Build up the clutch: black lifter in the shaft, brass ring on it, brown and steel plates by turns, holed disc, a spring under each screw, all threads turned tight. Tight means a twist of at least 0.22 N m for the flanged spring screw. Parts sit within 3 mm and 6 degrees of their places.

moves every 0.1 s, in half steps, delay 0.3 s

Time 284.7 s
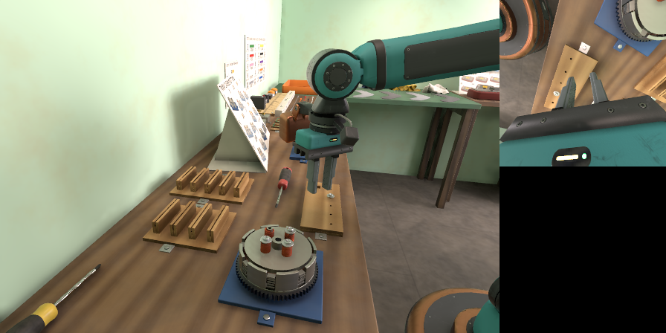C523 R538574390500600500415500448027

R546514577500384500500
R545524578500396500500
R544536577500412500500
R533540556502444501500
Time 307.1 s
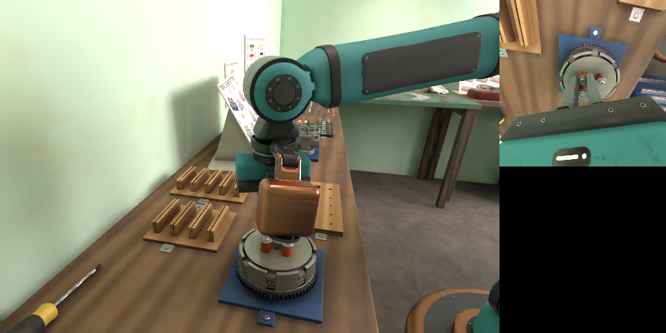C523 R509576355500600500600500504016

R503496502500636500500
R503496502502636501500
R503496502502636501500
R503496502500638500500
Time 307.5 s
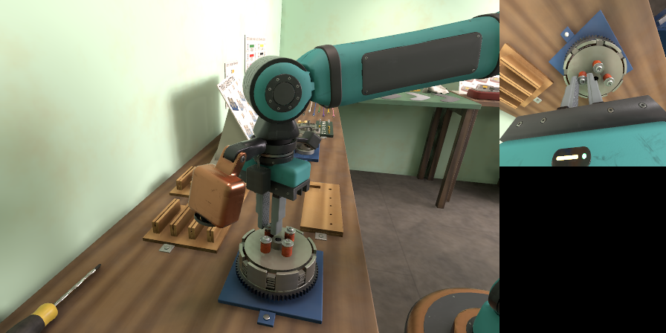C523 R509576355500600500570500429016

R503496502500638500500
R503496502500638500500
R503496502500636500500
R503496502500636500500
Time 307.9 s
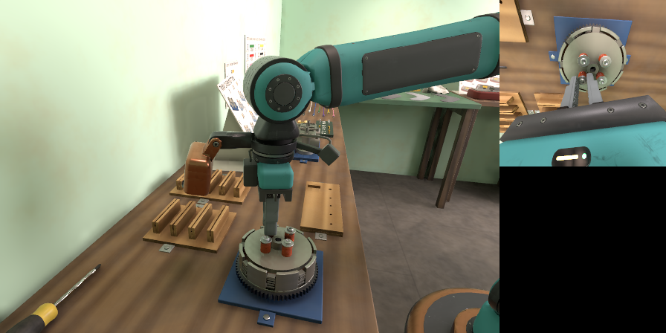C523 R509576355500600500494500400016

R503496502500636500500
R503496502500636500500
R502496501500636500500
R502496501501638498500
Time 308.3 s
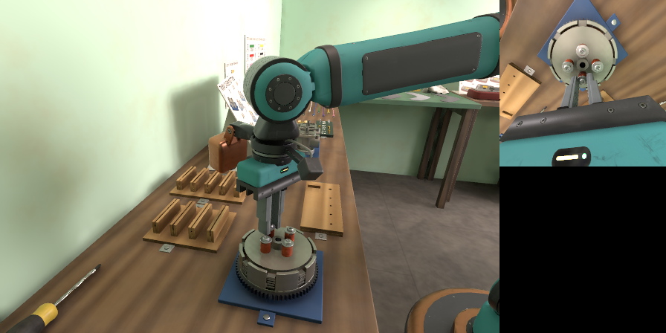C523 R509576356500600500422500437016

R502496501501638498500
R502496501500638500500
R502496501500636500500
R502496501500628500500
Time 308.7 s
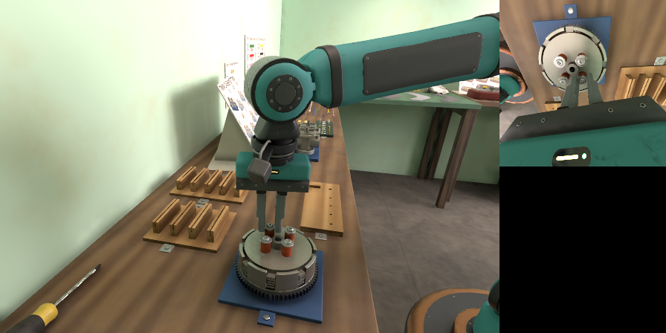C523 R509576356500600500401500515016

R502496501500590500500
R502496501500546500500
hold
hold
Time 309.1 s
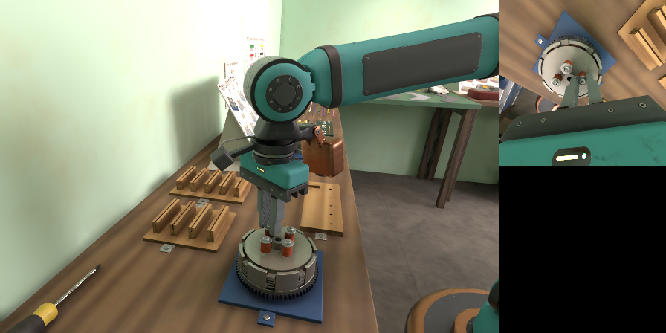C523 R509576356500600500444500583016

hold
R502496501500454500510
R502496501500408500506
R502496501500372500500
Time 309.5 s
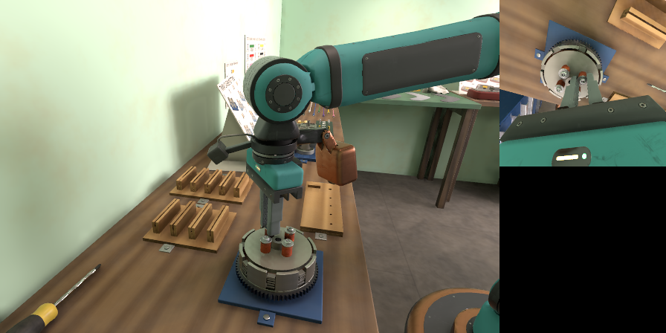C523 R509576356500600500462500593016

R503498502500364500500
R503498502500362500500
R503498502500362500500
R502498501499362502500
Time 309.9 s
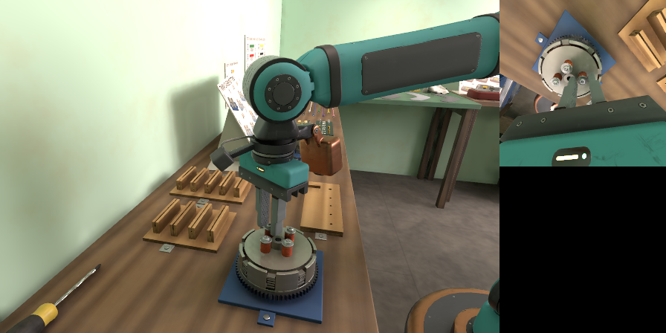C523 R509576356500600500427500569022

R503496499499364502500
R503496499499364502500
R503496502500364500500
R502498501500362500500
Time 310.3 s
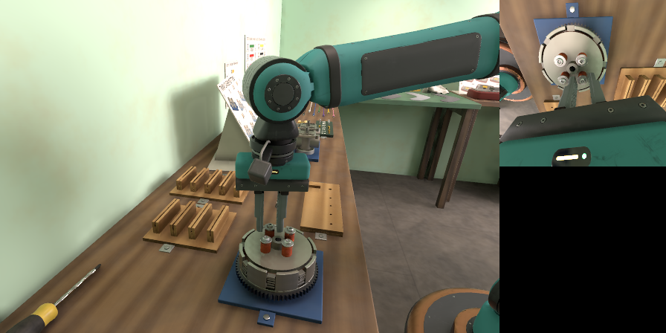C523 R509576356501600500400501492022

R502498501500362500500
R502498501499364502500
R503496502499364502500
R503496502500364500500
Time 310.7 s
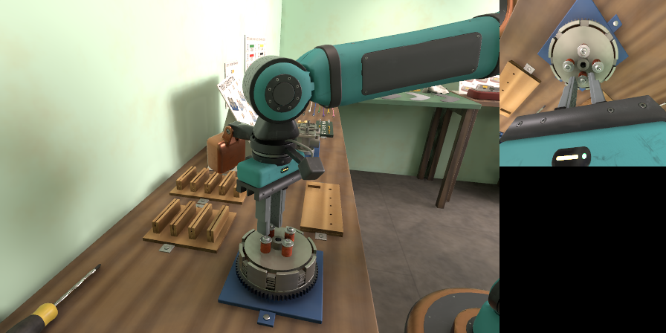C523 R509576356501600500439501421022

R503496502500362500500
R502498501500362500500
R502498501498364499500
R502498501498364499500
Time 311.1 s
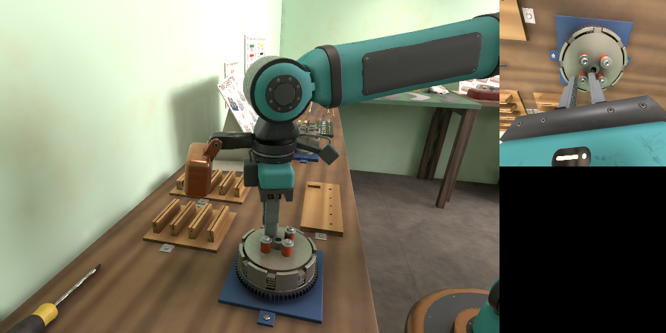C523 R509576356500600500518500402022

R502496501498364499500
R502496501500364500500
R503496502500364500500
R504498500500362500500
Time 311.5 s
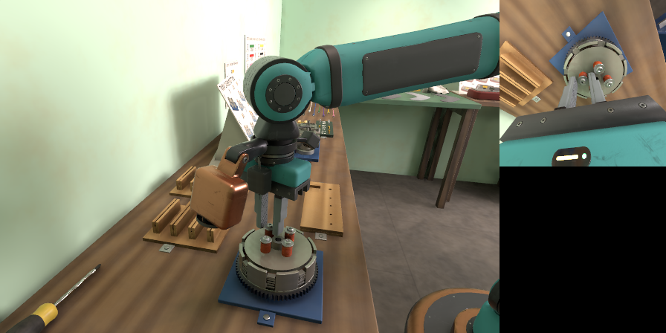C523 R509576356500600500585500447022

R502498501498362499500
R502498501500362500500
R502496501500364500500
R503496499500364500500
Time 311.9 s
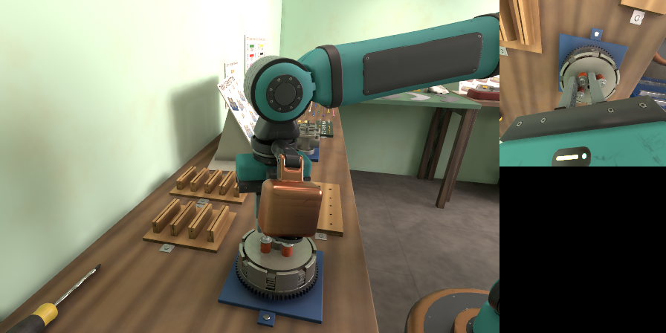C523 R509576356500600500596500528022

R503496499501372498500
R502498501501410498500
R502498501500454500500
hold
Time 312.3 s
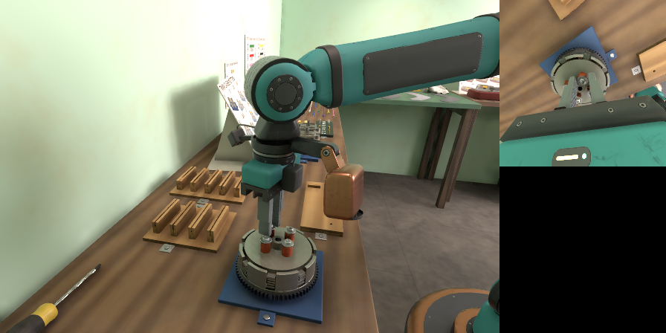C523 R509576356500600500544500590022

hold
hold
R503498502500546500477
R503498502500592500500
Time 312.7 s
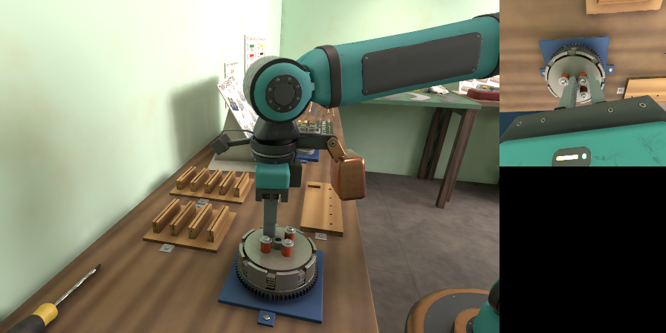C523 R509576356500600500505500600022

R503498502500628500500
R503498502500638500500
R503498502500638500500
R503498502500638500500
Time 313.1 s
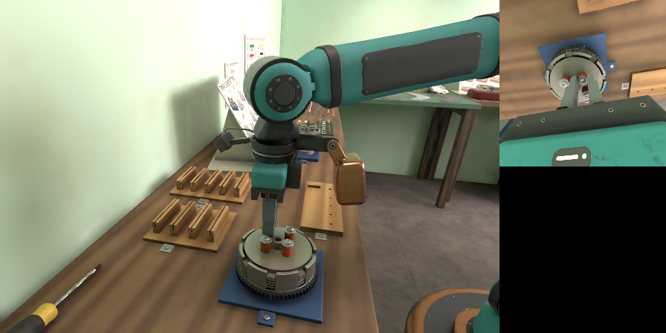C523 R509576356500600500527500596017

R503498502500636500500
R502498501500638500500
R502498501500638500500
R502498501500638500500
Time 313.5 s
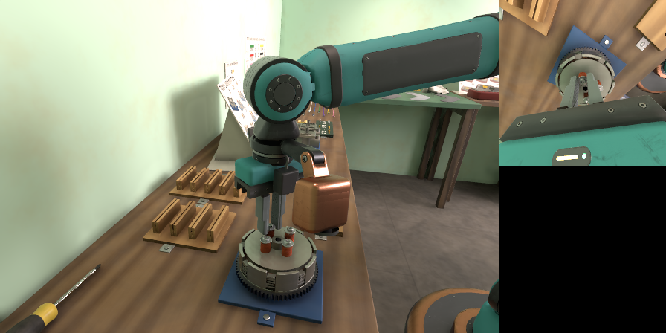C523 R509576356500600500590500545017

R502498501500636500500
R502498501500636500500
R502498501500636500500
R502498501500636500500
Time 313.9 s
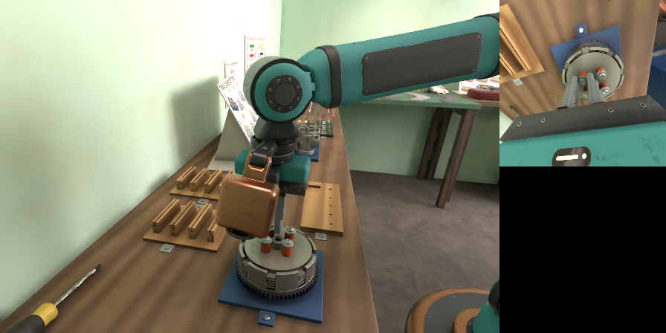C523 R509576356500600500593500463017

R502498501502636501500
R502498501502638501500
R502498501502638501500
R502498501502638501500
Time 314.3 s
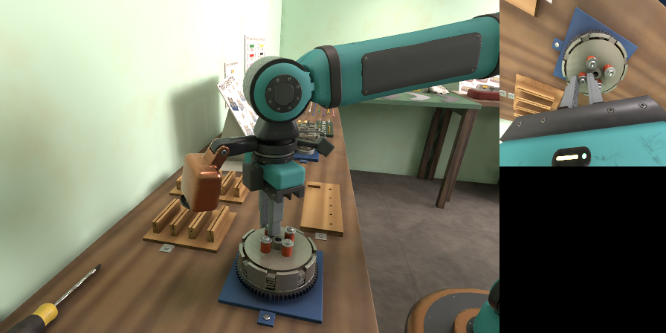C523 R509576356500600500535500407017

R502498501502636501500
R501498503502636501500
R501498503500636500500
R502498504500636500500
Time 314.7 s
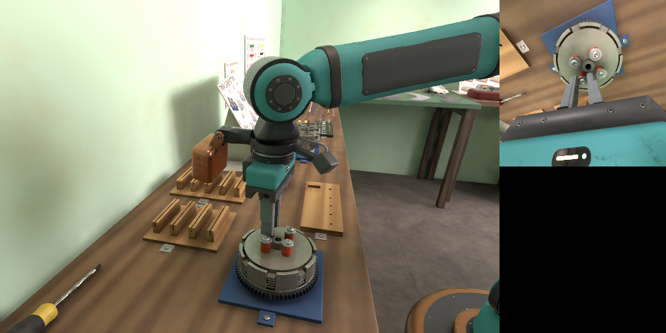C523 R509576355500600500454500411017

R503498502500638500500
R503498502501638498500
R503498502501638498500
R503498502500636500500
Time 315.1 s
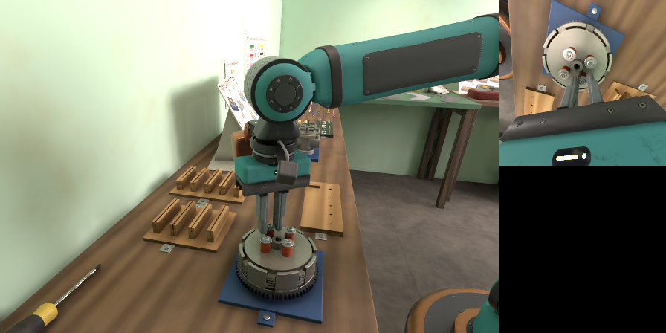C523 R509576355500600500403500474017

R503498502500636500500
R503498502500628500500
R503498502500590500500
R503498502500546500500
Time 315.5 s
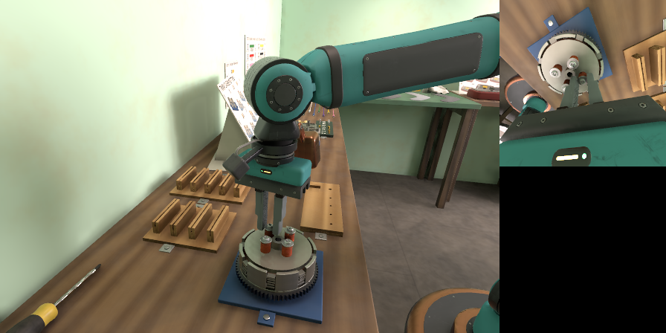C523 R509576355500600500416500554017

hold
hold
hold
R503498502500454500510
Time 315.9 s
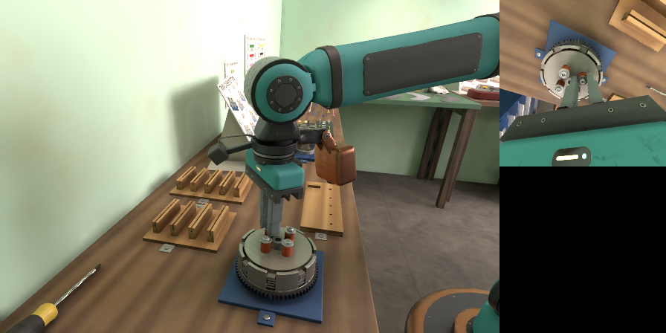C523 R509576355500600500461500592017

R503498502501408498505
R503496502501374498500
R502496501500366500500
R502496501500366500500
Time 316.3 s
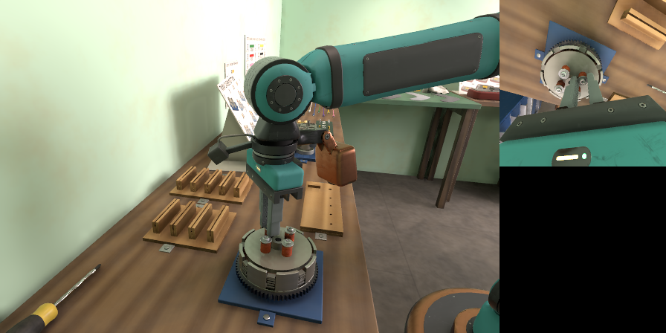C523 R509576356500600500458500591027

R502498501500366500500
R503498499500366500500
R503498499500366500500
R503496502499366502500
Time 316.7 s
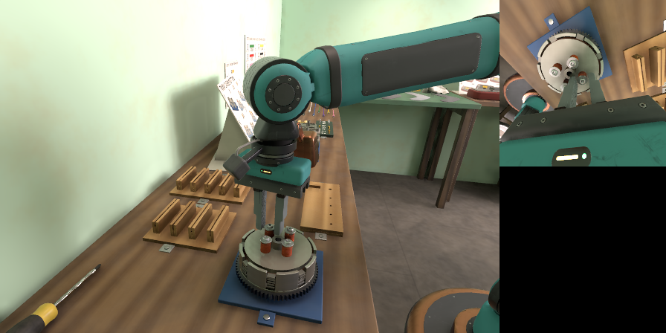C523 R509576356500600500406500534022

R503496502499374502500
R503496502499412502500
R502496501500456500500
hold
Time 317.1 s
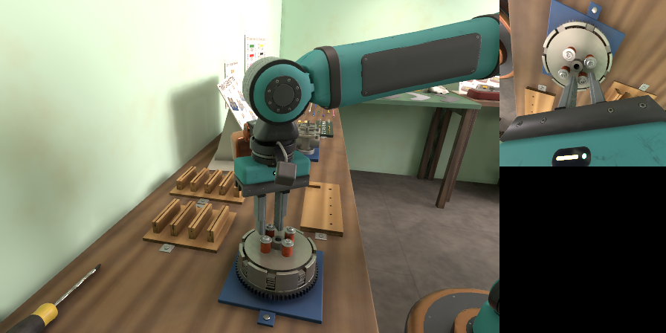C523 R509576356500600500411501455022

R502498501
hold
R504498500500508500478
R502496501500546500500
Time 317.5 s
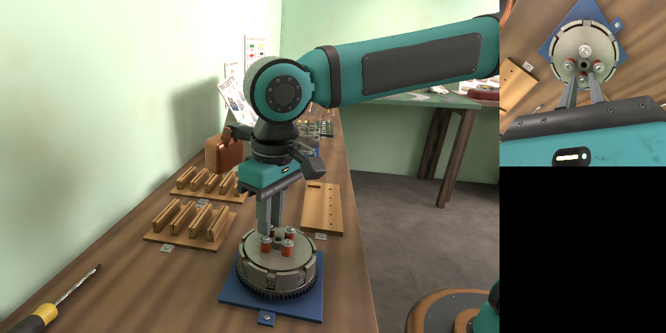C523 R509576356500600500435500424022

R502496501500588500500
R503496502499620502500
R502496501500632500500
R502496501500634500500
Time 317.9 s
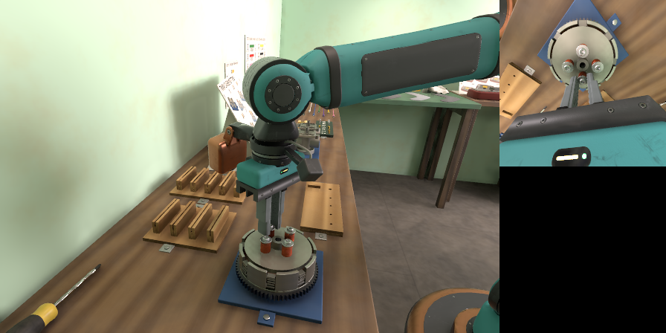C523 R509576356500600500424500434017

R502496501500634500500
R502496501500634500500
R502496501500634500500
R502496501500634500500
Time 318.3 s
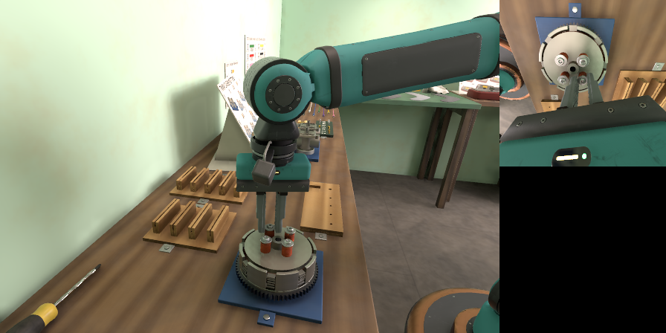C523 R509576356500600500400500508017

R502496501500626500500
R502496501500588500500
R502496501500546500500
hold
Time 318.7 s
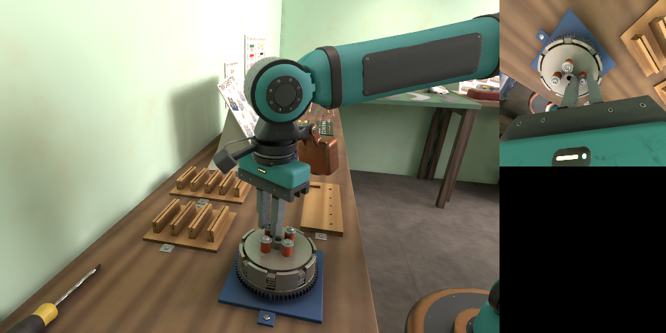C523 R509576356500600500437500578017

hold
hold
hold
hold
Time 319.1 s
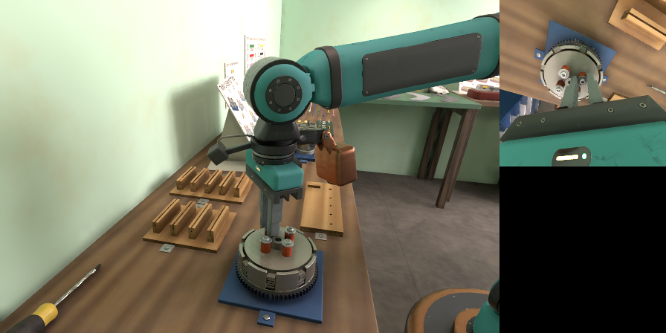C523 R509576355500600500462500592017

R503496502
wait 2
R503496502500502500510
R503496502500500500505
hold
R502496501500500500500
R502488501
R502472501
R505462518499492502524
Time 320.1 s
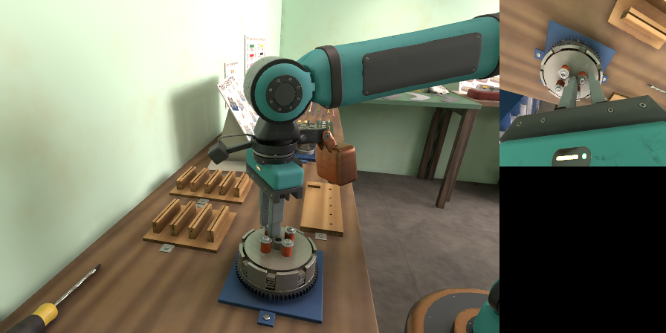C523 R509576356500600500462500592022

R512462545496478502500
R517472570493454503500
R520486584490424501500
R520496584487402501500
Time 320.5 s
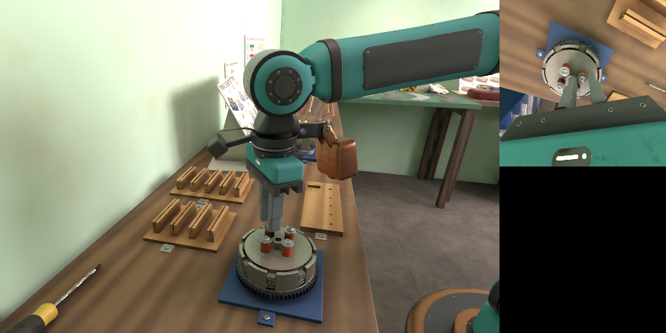C523 R509573356500600500461500592028

R518504580486390503500
R519504576484386506500
R520504574484386511500
R520504574483386515500
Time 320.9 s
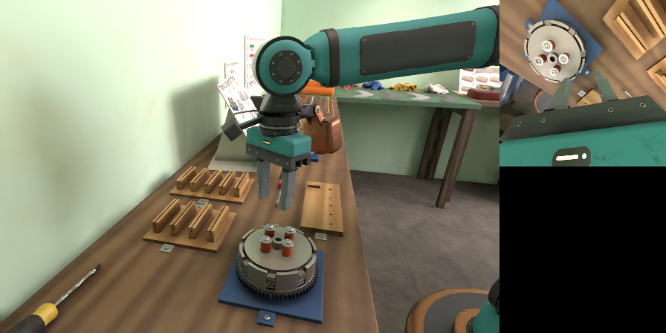C523 R512570369500600494429504570046

R520504574484388518500
R520506574483388523500
R518506573482390524500
R518506573482390529500
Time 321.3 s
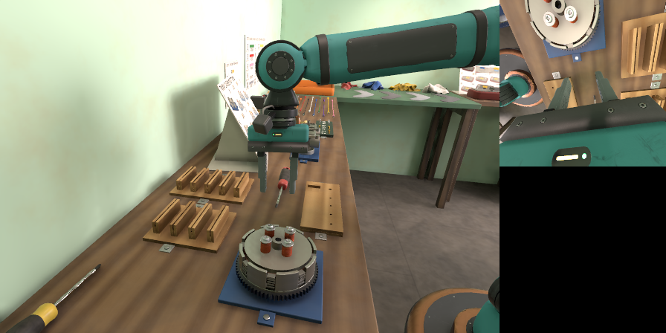C523 R515571382502599485400504508046

R515504573482390532500
R517504574485392535500
R517504574484392540500
R518504573485394543500
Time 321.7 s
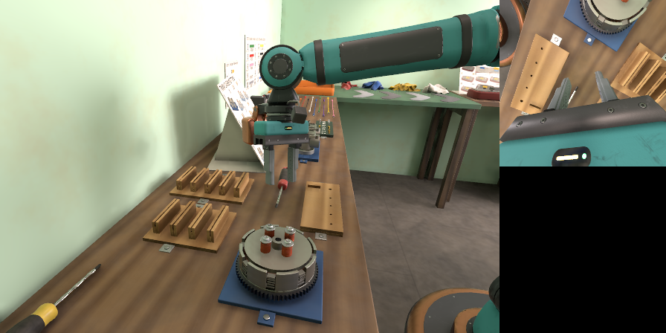C523 R517572395502597475418488445046

R516504572486396545500
R516504572488396549500
R515504571489398552500
R515504571491400556500
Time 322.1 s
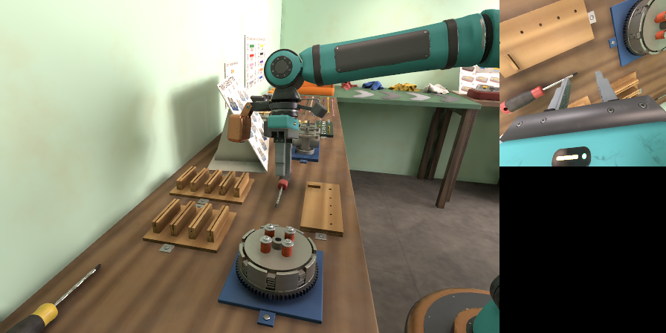C523 R520573408500594466473467409046

R513506572491402558500
R515506573495402561500
R514508575495404563500
R516514579496414559500
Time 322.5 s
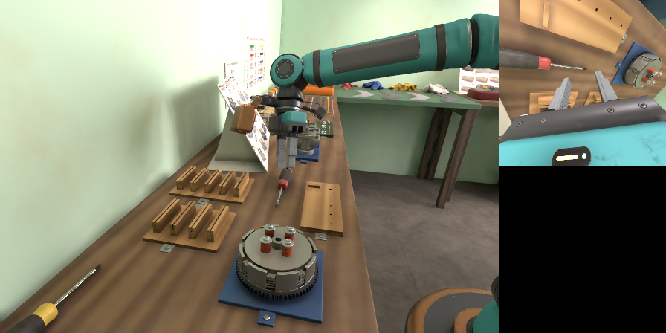C523 R522574420495590457541463417046

R518528584497430550500
R517536574498452534500
R511538547
R507530519
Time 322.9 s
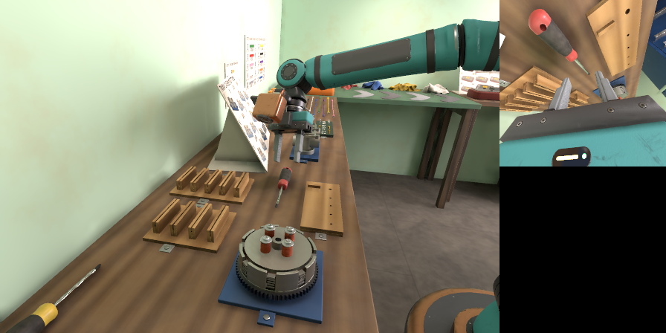C523 R524576434489585449589486457046

R503518502
R501504498500500500500
R501498498
hold
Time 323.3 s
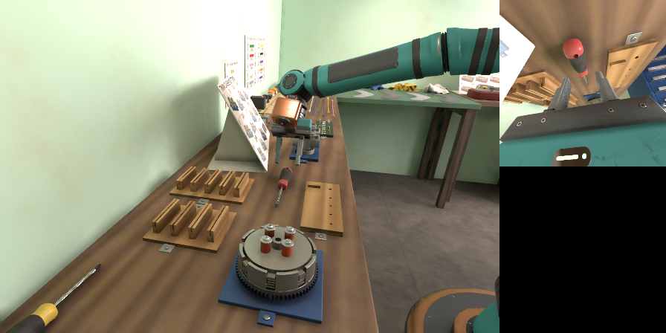C523 R526583444487583445597500477046

hold
hold
hold
R500498496
hold
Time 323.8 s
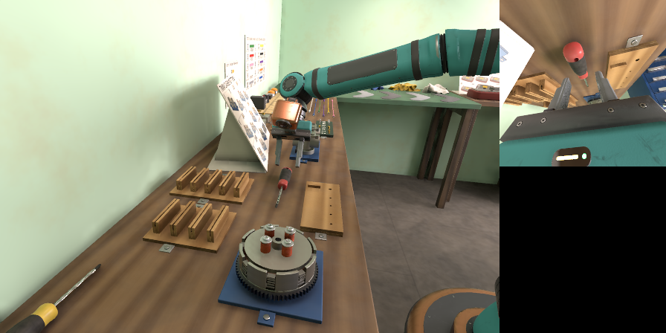C523 R527584444487583445597500477046

R500498496
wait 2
R498504496
R494510494
R494522494
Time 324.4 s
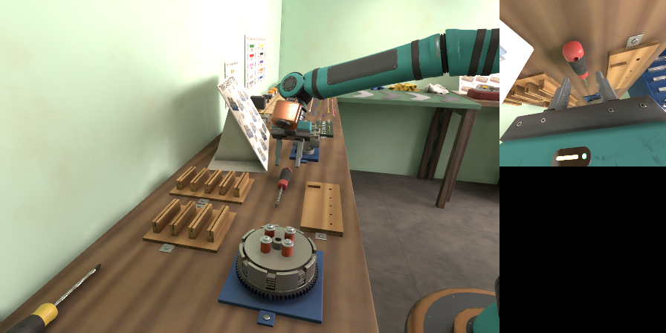C523 R526584444487583445597500477046

R496528495
R499536497
R501538498
R501536498
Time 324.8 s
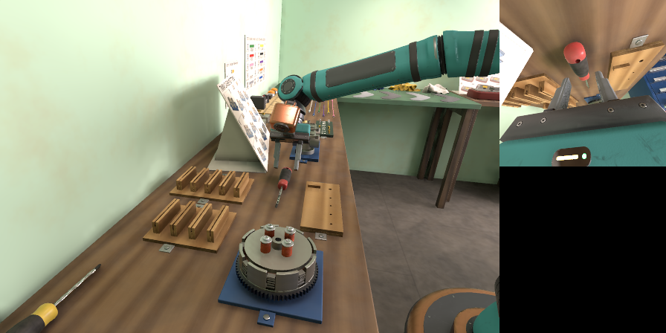C523 R525586443487583445597500477046

R501528498
R501518498
hold
hold
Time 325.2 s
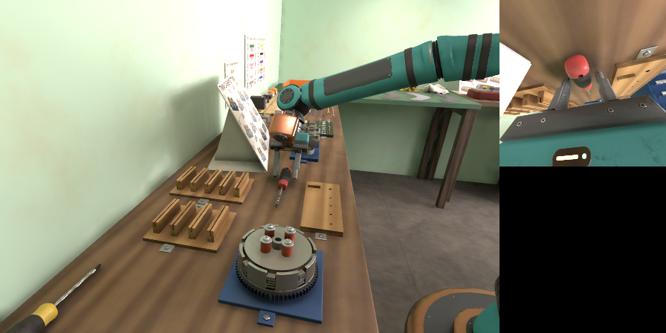C523 R525593443487583445597500477046

hold
R501496498502500501460
R501496498502500501460
R501496498500500500460
hold
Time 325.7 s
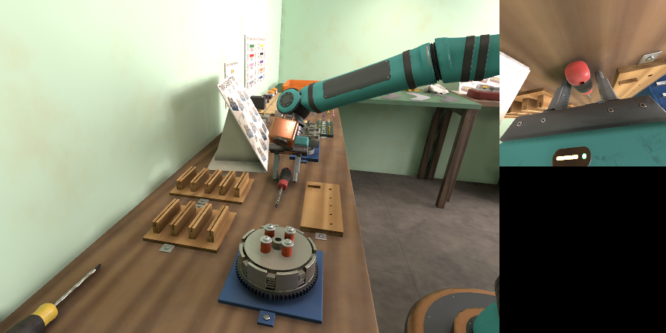C523 R525595443487583445597500477046

hold
hold
R499480494503498502500
R494458487508494505500
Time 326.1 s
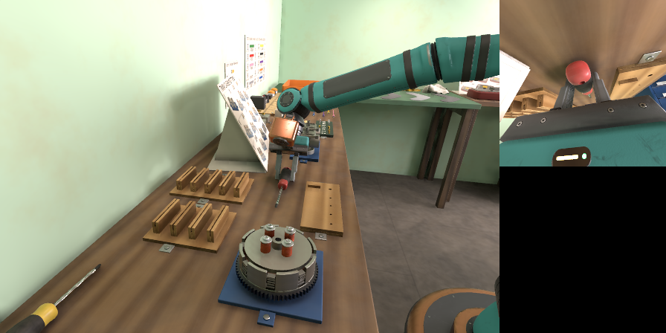C523 R525595443487583446597500477032

R479426466524486511500
R465402447540476516500
R452386427554468520500
R449382416561462524500
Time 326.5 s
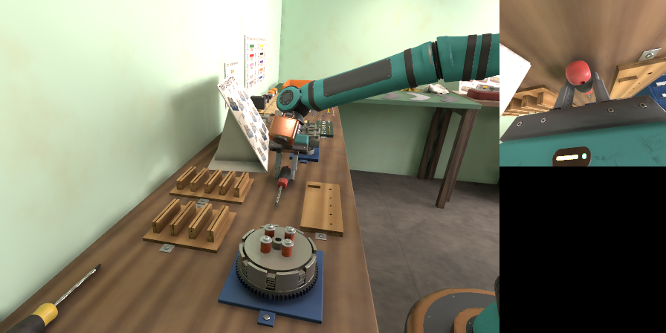C523 R525592442487584447598501478032

R448386406562460525500
R453390399561460524500
R456396390558458525500
R462400384557458526500
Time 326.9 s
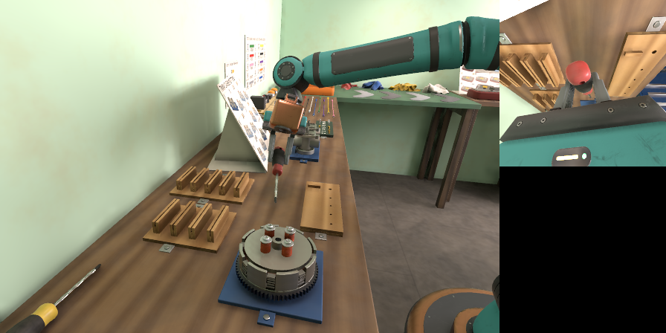C523 R517575431485594470599515497032

R468404375557456526500
R473410370554456527500
R479418364552454526500
R484422360551454528500
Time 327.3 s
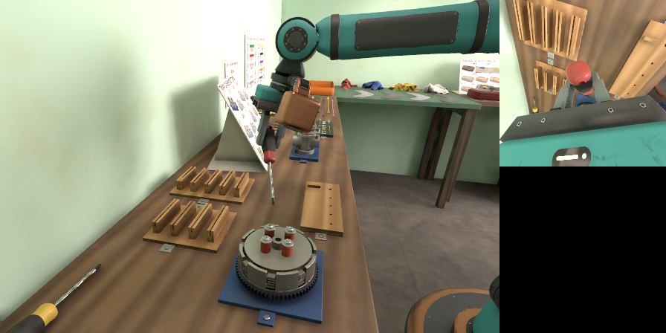C523 R509557413474597501592524530032

R491428357551452528500
R496434353551452528500
R503442348551450528500
R506450348549450527500
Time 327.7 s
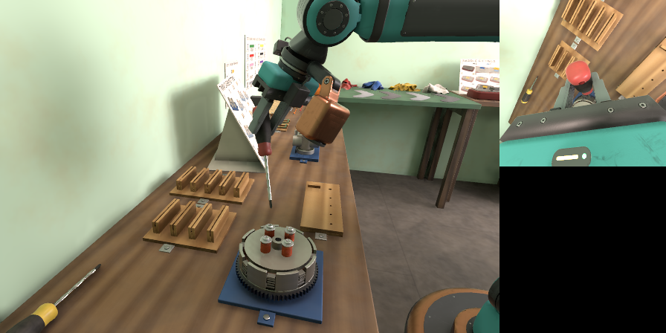C523 R505542389456587522576523561032

R507466362541456521500
R503484386529466514500
R500506429515480507500
R499522464506490502500
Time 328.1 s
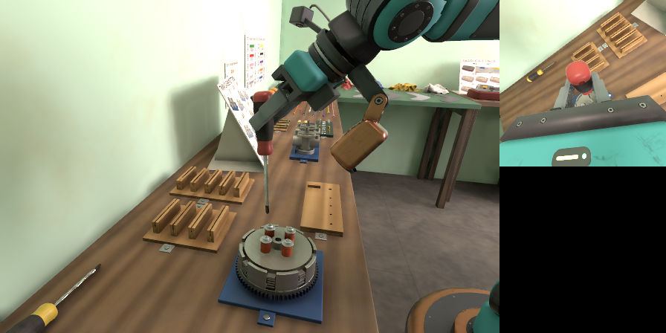C523 R504532363435569531551510586032

R501518491502496501500
hold
hold
R503498502
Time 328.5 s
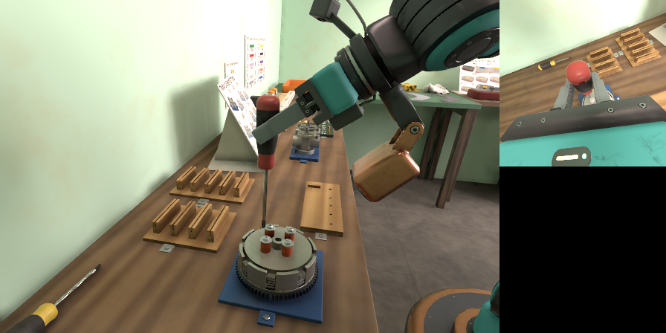C523 R504532347426561529537500593032

hold
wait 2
R503496502
R504496505
hold
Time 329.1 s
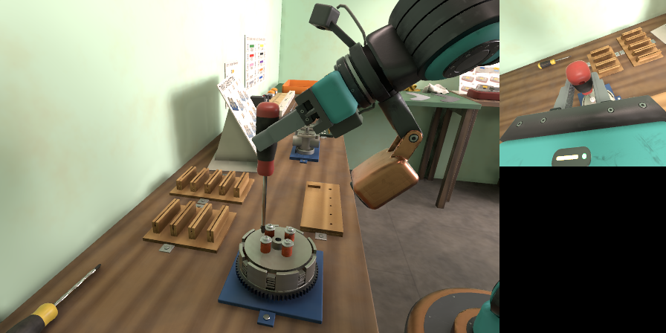C523 R504533347426560529536500593032

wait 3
R508500503
R511504505
R511510505
R508512503
